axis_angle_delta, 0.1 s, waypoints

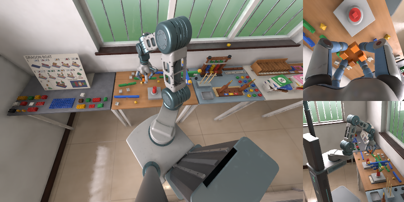R 475 -170 898, 1 0 -100, 41 91 0, 46, tips 0 -33 156, 32 0 156, 0 32 156, -33 0 156. Base. Head -36 61. Camera -7 125 1529, 39 -29 -88, -59 -80 0

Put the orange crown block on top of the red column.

position: -7.9 -2.6 0.2; rotation: -0.02 0.17 -0.98 4.1; gripper: 3.2; thumb: 0.0 1.7 -0.7; index: -3.0 0.0 -1.5; middle: 0.0 -2.7 -1.4; ring: 3.0 0.0 -1.5
base: 0.0 0.0 0.0
head: 0.5 0.0
